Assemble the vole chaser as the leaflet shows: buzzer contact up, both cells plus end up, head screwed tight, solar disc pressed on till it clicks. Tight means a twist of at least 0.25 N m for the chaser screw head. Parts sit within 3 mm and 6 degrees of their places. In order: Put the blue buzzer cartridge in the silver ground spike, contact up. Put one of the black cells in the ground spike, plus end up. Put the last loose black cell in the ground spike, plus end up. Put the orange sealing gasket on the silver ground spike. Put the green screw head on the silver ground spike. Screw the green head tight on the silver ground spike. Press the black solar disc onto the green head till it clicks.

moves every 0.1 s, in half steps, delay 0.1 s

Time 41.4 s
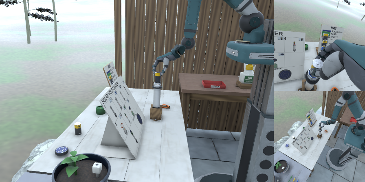C518 R532569545469589467425498566026t515526623i521566625m504567625e586438543

R500528500
R500528500
R500524500
R503516501
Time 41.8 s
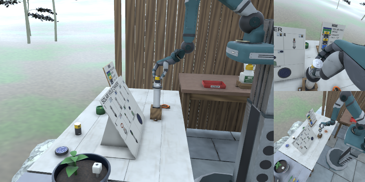C518 R532575545469589467425498566026t515526623i521566625m504567625e581443544

hold
hold
R500498500
Rt502512497i499491498m500496499
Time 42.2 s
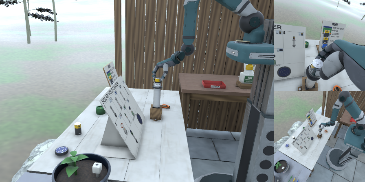C518 R532576545468589467425498566026t515526623i521566625m504567625e581444544

Rt501504499i500497499m500499499
Rt500499500i500501500m500501500
R500498500t500497500i500503500m500503500
Rt500495500i500505500m500505500
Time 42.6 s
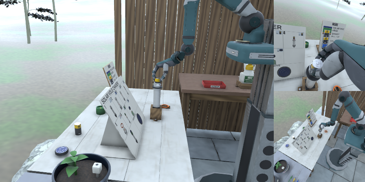C518 R532576545468589467425497566030t515524624i521568625m504568625e581444544

Rt500488500i500513500m500512500
Rt500491501i500511501
hold
Ri500502500
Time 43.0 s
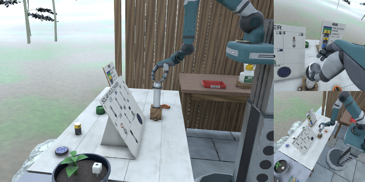C518 R532576545468589467425498566052t515514624i521580626m504580625e581444544

Rm500501501
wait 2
R500496500
R499482498500498500500
R498466490
R489460463498490496500
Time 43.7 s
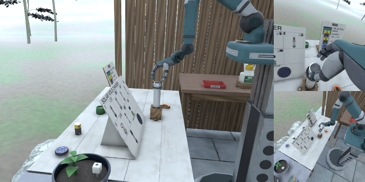C518 R532573545469589467424497565052t515513624i521580625m504581626e583440543

R483464435499484494500
R477470418499480494500
R472474409499478494500
R471476405500476496500
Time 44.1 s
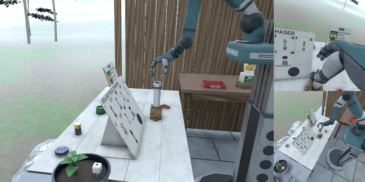C518 R528566531476590463417501556052t515513624i521580625m504581626e588434534

R473478405500476496500
R474478404499478494500
R474478404499480494500
R474478408499482494500
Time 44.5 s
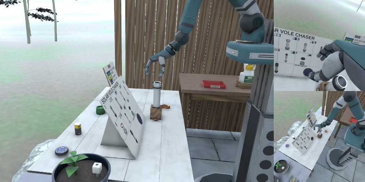C518 R523561511487591461409504541052t515513624i521580625m504581626e591432525

R477480418500484496500
R483486435501486497500
R490490456501492497500
R495494476499496498500
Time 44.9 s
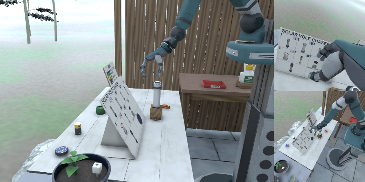C518 R518558496494592460405507531052t515513624i521580625m504581626e592432519

hold
hold
hold
B502500500
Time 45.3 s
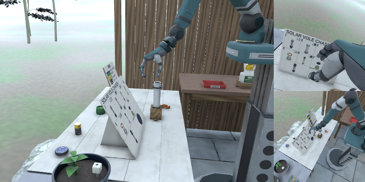C518 R518557494495592460405508530052t515513624i521580625m504581626e592432519

B510500501
B520500501
B531500500
B541500500
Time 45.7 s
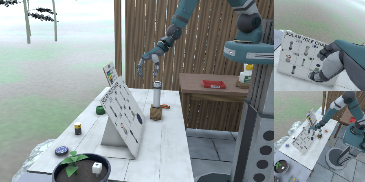C518 R511557495495592460405508530052t515513624i521580625m504581626e584432520

B550500500
B556500500
B561500500
B565500501
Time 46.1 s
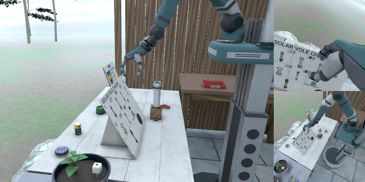C518 R487557498495592460405508530052t515513624i521580625m504581626e561432523

B567500501
B568500501
B566500500
B562500500
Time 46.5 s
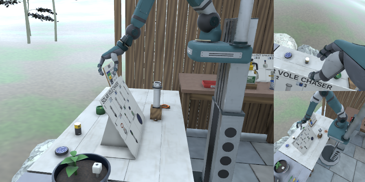C518 R458558502495592460405508530052t515513624i521580625m504581626e532432527

B556500500
B549500501
B541500501
B532500500
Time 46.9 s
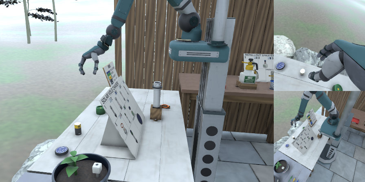C518 R437558504495592460405508529052t515513624i521580625m504581626e511432530

B521500500
B510500500
hold
hold
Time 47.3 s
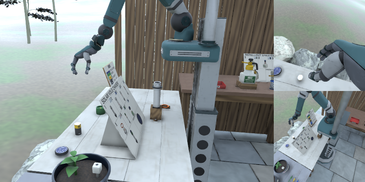C518 R431558505495592460405508529052t515513624i521580625m504581626e505432531

hold
hold
hold
hold
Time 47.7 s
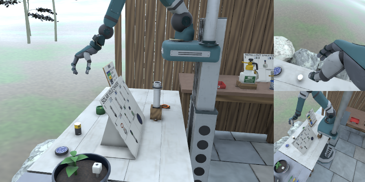C518 R431558505495592460405508530052t515513624i521580625m504581626e505432531

R498518496t500498500i500502500m501502500
R493540494501498497500
R489562490502498495500
R487578486502498495500
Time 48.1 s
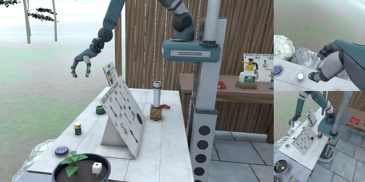C518 R430565504497592461405510529055t515512624i521582625m504582626e500437529

R486590484500498496500
R485596483502498495500
R483596484502498495500
R484596485502498495500
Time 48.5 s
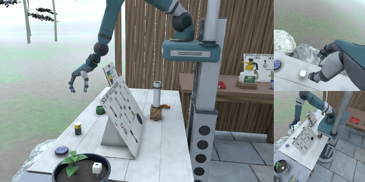C518 R427586500502592462405514527056t515512624i521582625m505583626e489454525

R486594484502498495500
R487594486501498497500
R490582487501498497500
R494566487501498497500
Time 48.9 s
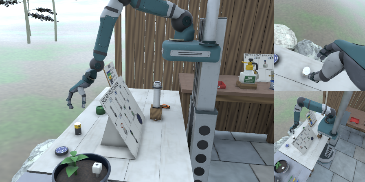C518 R424606497507592463405517525056t515512624i521582625m505583626e482472521

R498544492
R500528496500498500500
R501516497
R500508500
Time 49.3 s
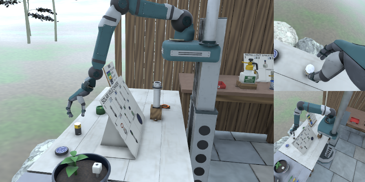C518 R424613495508593463405518524056t515512624i521582625m505583626e480479520

R500502500
hold
hold
hold
R500516496
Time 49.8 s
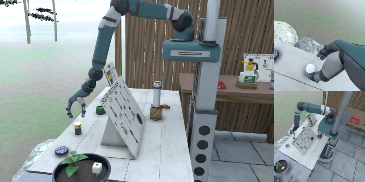C518 R424613495508593463405518524056t515512624i521582625m505583626e480479520

R502532490500498500500
R504542489
R502542490501498502500
R502534490
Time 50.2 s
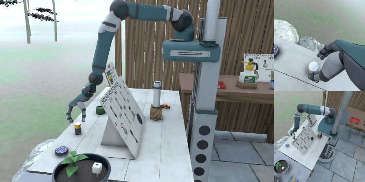C518 R425621493508593463404518523056t515512624i521582625m505583626e479487518

R501524493500498500500
R501514497
hold
hold
